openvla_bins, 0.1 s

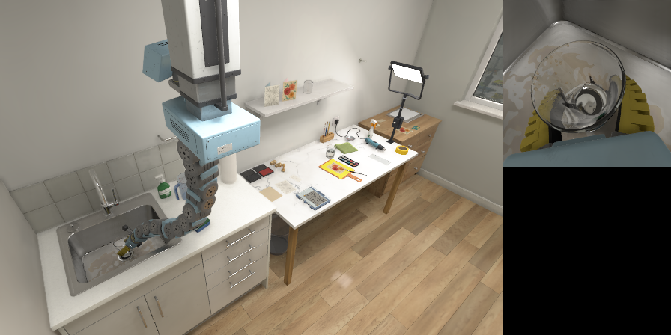R -740 462 1640, -73 52 44, 8 -58 81, 70. Base. Camera 1361, 0 -82 -58

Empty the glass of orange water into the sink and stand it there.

128 129 129 128 128 128 167 128 128 128
